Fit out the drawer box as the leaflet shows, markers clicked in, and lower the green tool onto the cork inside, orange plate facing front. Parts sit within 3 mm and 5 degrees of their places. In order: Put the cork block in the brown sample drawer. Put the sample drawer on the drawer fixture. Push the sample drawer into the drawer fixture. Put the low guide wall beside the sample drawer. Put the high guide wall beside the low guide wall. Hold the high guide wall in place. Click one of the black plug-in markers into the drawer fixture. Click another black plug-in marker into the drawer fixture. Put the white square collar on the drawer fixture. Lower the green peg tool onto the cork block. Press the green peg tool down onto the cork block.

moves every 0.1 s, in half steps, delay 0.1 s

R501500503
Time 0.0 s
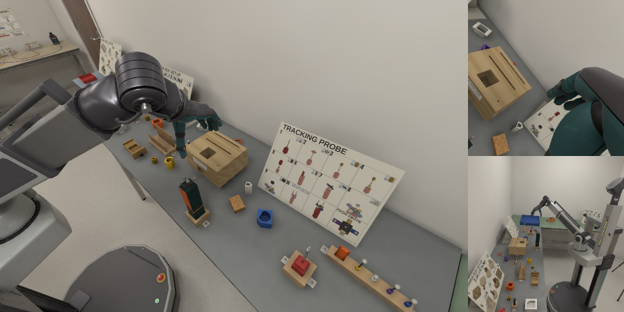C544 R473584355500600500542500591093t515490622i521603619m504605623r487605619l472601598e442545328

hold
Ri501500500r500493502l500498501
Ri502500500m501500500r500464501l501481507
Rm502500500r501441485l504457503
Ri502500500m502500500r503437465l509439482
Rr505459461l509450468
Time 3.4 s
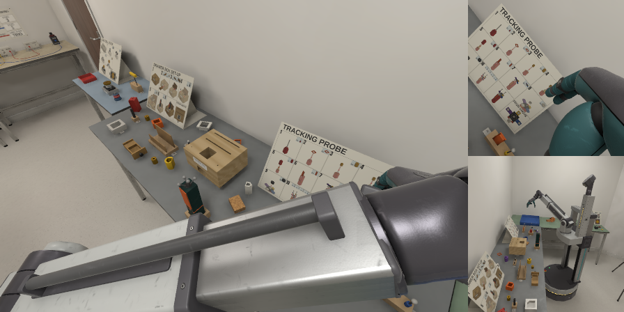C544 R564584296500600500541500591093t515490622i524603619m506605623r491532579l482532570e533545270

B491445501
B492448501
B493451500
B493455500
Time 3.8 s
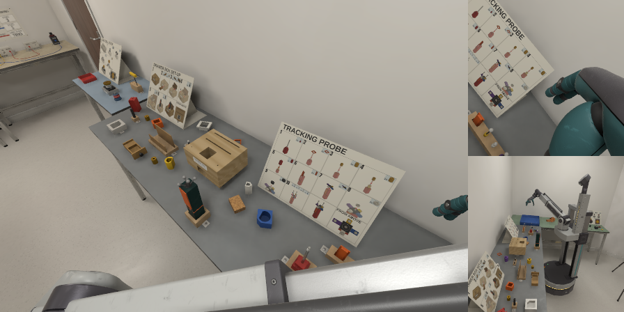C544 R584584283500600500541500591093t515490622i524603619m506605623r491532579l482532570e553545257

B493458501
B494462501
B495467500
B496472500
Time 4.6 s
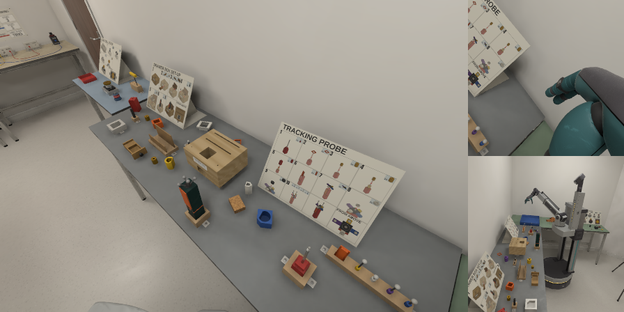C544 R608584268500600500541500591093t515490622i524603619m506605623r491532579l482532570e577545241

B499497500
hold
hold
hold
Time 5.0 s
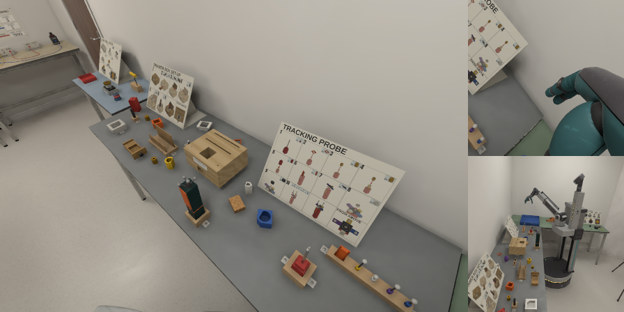C544 R609584267500600500541500591093t515490622i524603619m506605623r491532579l482532570e579545240

R500502507
R495516523t500504500i500497501m500496500
R487534544t500507500i500494502m500493500
R482548562500498500500t500510500i500491503m500490500
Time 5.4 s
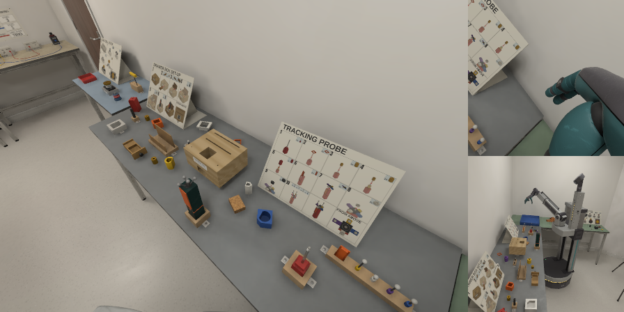C544 R609586269500600500541500591093t515491622i524603619m506604623r491532579l482532570e578546242

R477554573500496500500t500511500i500492502m500489500
R474558583500494500500t500512500i500491502m500489500
R469562587500492500500t500506500i500491501m500495500
R465562589500490500500t500503500m500495500
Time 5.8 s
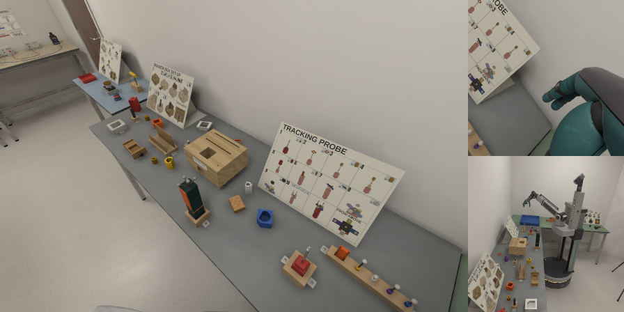C544 R604597283500600499538501592074t515503622i524593622m506592623r491532579l482532570e574556254

R460560589500488500500t500501500m500497500
R455560585503484499500t500501500
R450560582503482499500t500502500
R446560577500480500500t500502500i500498501m500498500r500500499
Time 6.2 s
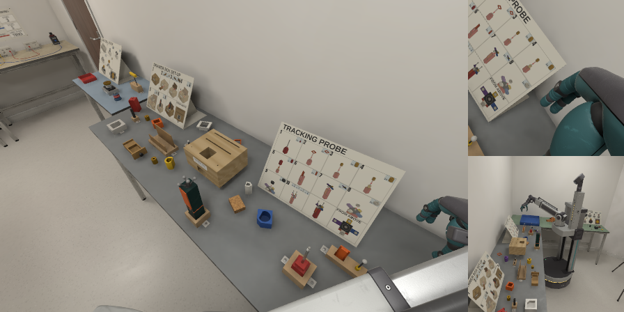C544 R596610301500600499530501596065t515507622i524586623m506587623r491532579l482532570e568567268

R441562574500478500500i500500501m500499500
R439564570502476501500
R437566566502474501500
R435566561502470501500
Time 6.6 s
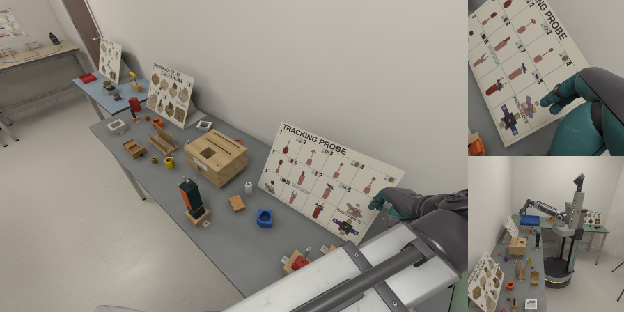C544 R583624317500600499514501599062t515509622i524586623m506586623r491532578l482532570e560578280

R434566560502466501500
R435568558502464501500
R438568557500462500500
R440564554500462500500
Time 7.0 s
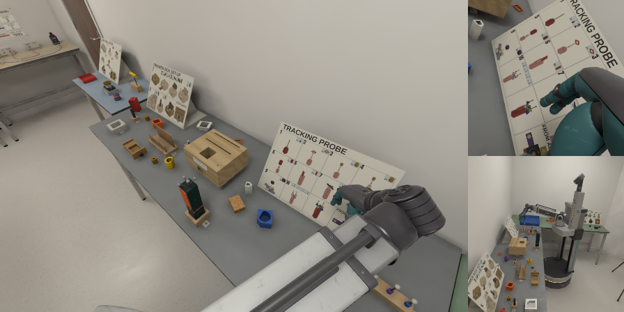C544 R569638330500600500490500599062t515509622i524586623m506586623r491532578l482532570e554590291

R442560551502462501500
R444558547502462501500
R447554547502460501500
R448550545502460501500
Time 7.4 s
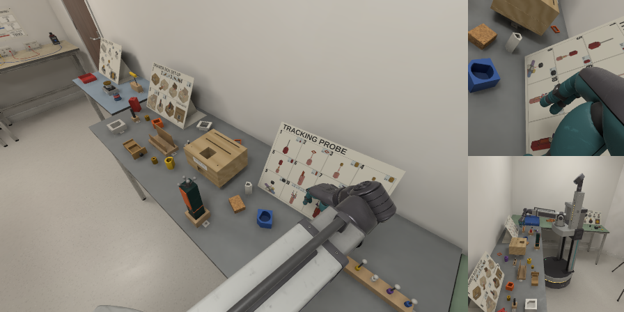C544 R556652340501600500462501593062t515509622i524586623m506586623r491532578l482532570e549601302

R450546542500462500500
R451542540499462502500
R451538540499462502500
R450536537502462501500
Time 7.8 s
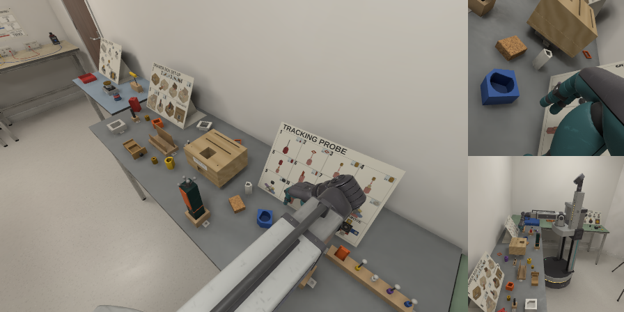C544 R544662349501600500437501578062t515509622i524586623m506586623r491532578l482532570e546609314

R450532537502462501500
R450526534500462500500
R450522534500462500500
R449518532501462503500
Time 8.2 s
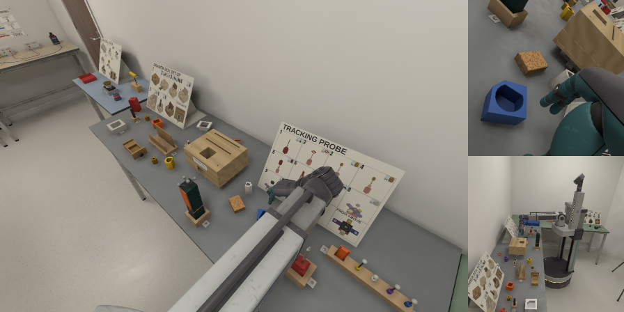C544 R533669357501600500418501557062t515509622i524586623m506586623r491532578l482532570e541615326

R449514532501462503500
R450510527500462500500
R449506524500462500500
R448502522499462502500
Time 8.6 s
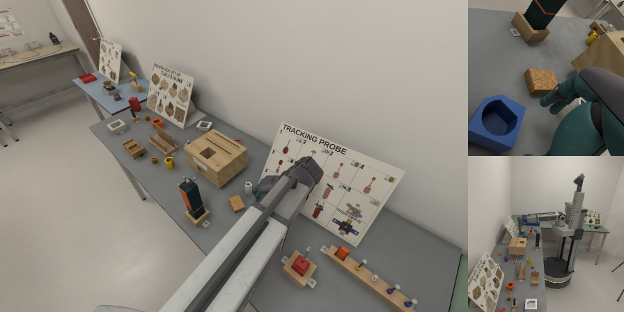C544 R522672363501600500405500531062t515509622i524586623m506586623r491532578l482532570e535618338

R448500522499462502500
R449496520500462500500
R450494518502462501500
R450492516501462503500
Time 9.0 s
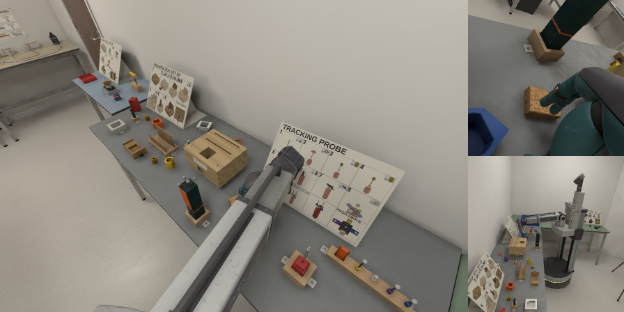C544 R511672368501600500400501503062t515509622i524586623m506586623r491532578l482532570e526618349

R454492513499462502500
R460494510500466500500
R466494509500472500500
R470494507499476502500
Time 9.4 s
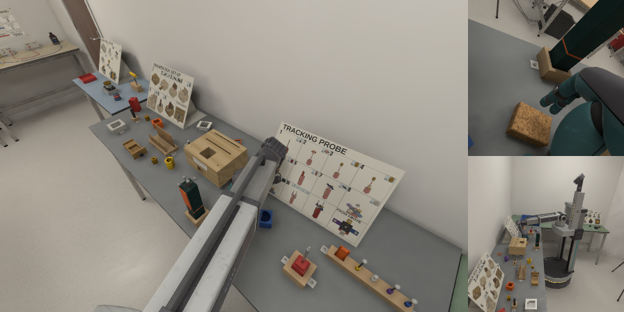C544 R500670370500600500403500475062t515509622i524586623m506586623r491532578l482532570e516617358

R472494506499478502500
R485496505500486500500
hold
hold
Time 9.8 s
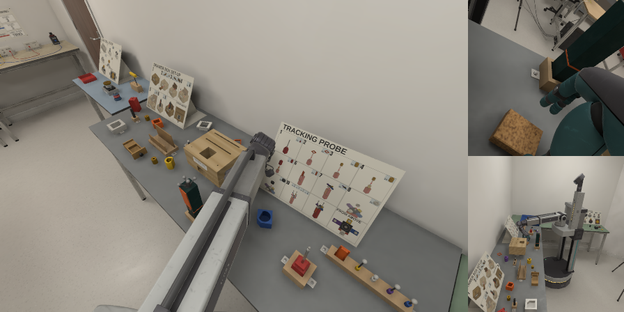C544 R495669371500600500408500461062t515509622i524586623m506586623r491532578l482532570e510616363

hold
hold
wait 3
R502520497500498500500t500503500i500501500m500497500
R503538492i500499500
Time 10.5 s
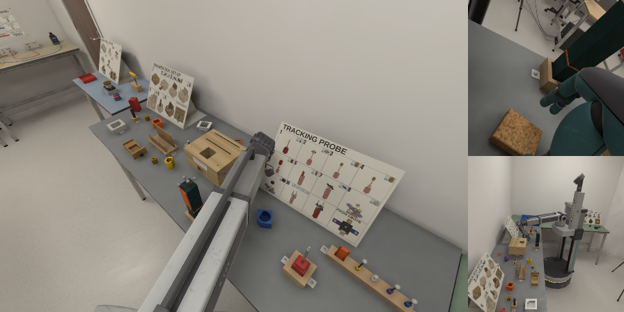C544 R495669371500600500408500461062t515509622i524586623m506586623r491532578l482532570e510616363

R502548494
R500548496
R501540498i500498500
R501530498t500499500i500502500
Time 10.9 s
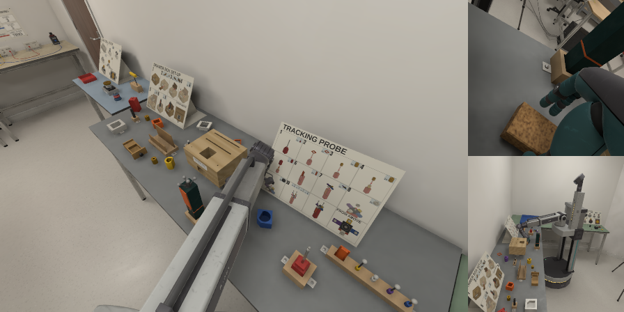C544 R495680370500600500408500460058t515512622i524585623m506583623r491532578l482532570e510624362

R502516501t500506499i499499500m500496499r500499498l501500499
Rt499500500i500502500m501500500r500500499l501500500
Ri500498500
Rt500499500i500497499m500501500l500500501
Rt500504500i500493500m500496500
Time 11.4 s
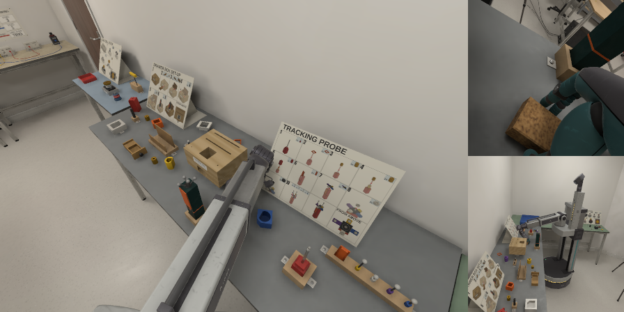C544 R495683370500600500408500460056t515513622i524585623m507582623r491532578l482532570e510627362

Rt500508500i500491500m500492500
Rt500511500i500490500m500489500
Rt500508500i500491500m500490500
Rt500501499i500495499m500498499
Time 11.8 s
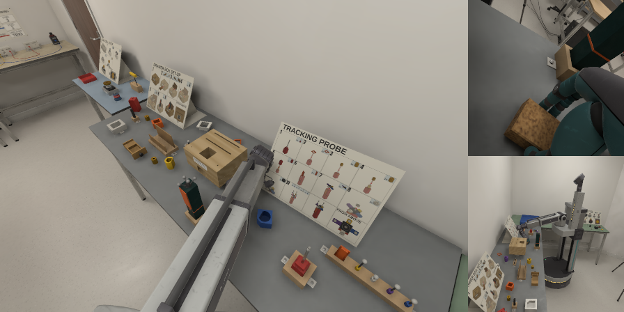C544 R495682370500600500408500460044t515518622i524577623m507577623r491532578l482532570e510627362

Rt501512497i499491499m500494498r500499497l501500498
Rt503524493i499487498m499490496r500499496l502499496
Rt503527492i498487498m499489496r500499496
Rt503528491i498484497m499486496r500499496l502499496
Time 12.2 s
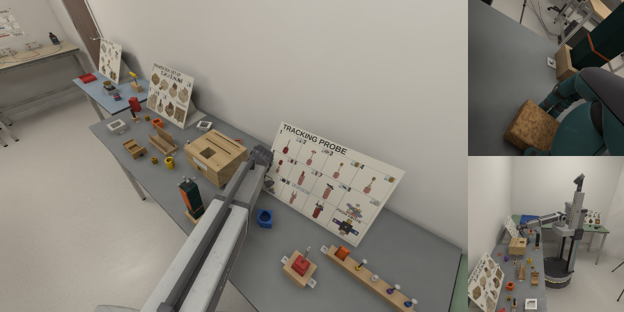C544 R495683370500600500408500460042t515517622i524574623m507575623r491531576l482532568e510627362

Rt503528492i498483497r500499496l501499496
Rr500499496
Rr500499496l501500496
R502498501r500499496l501500496
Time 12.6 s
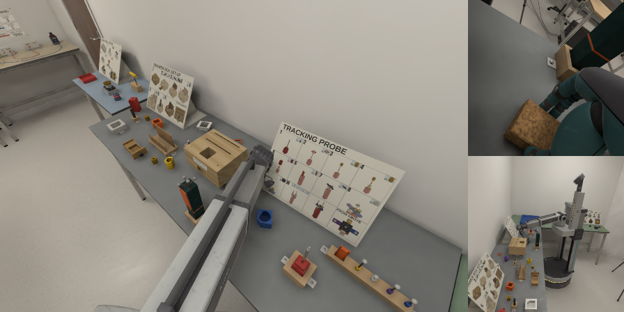C544 R495683370500600500408500460042t515518622i523574623m506574623r492530572l483530563e510627362

R502486501500508500500
R502476501500516500500r500499496l500500497
R502474501500524500500
R502476501500532500500r500500496
